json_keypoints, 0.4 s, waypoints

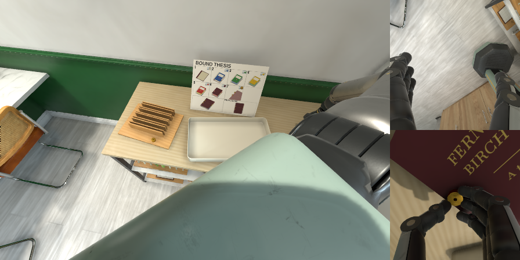R 165 -798 830, 0 0 -100, -67 75 0, 13, tips 0 -15 144, 23 14 146, 0 16 147, -23 8 144. L 389 578 1132, 0 0 -100, 0 -100 0, 126, tips 0 76 145, 23 -74 147, 0 -74 147, -23 -74 147. Base. Head -32 58. Camera 112 -37 1553, 45 -27 -85, -52 -85 0
{"right": {"points": [165.0, -798.4, 949.6, 176.3, -810.4, 829.6, 154.0, -785.4, 829.6], "thumb": [0.0, -15.0, 143.6], "index": [23.0, 13.9, 145.9], "middle": [0.0, 16.2, 146.6], "ring": [-23.0, 8.2, 143.7]}, "left": {"points": [388.8, 577.9, 1252.2, 388.5, 504.9, 1132.2, 388.6, 651.0, 1132.3], "thumb": [0.0, 75.7, 144.9], "index": [23.0, -74.1, 146.5], "middle": [0.0, -74.1, 146.5], "ring": [-23.0, -74.1, 146.5]}, "base": [0.0, 0.0, 0.000], "head": [-0.551, 1.017]}

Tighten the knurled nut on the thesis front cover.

{"right": {"points": [164.6, -806.4, 948.8, 163.4, -815.8, 828.8, 166.4, -795.8, 828.9], "thumb": [0.0, -3.6, 138.6], "index": [23.0, 7.3, 143.8], "middle": [0.0, 4.4, 142.6], "ring": [-23.0, 8.0, 143.7]}, "left": {"points": [388.8, 577.4, 1252.6, 388.6, 504.3, 1132.6, 388.7, 650.4, 1132.5]}, "base": [-0.1, -0.1, 0.001], "head": [-0.549, 1.017]}
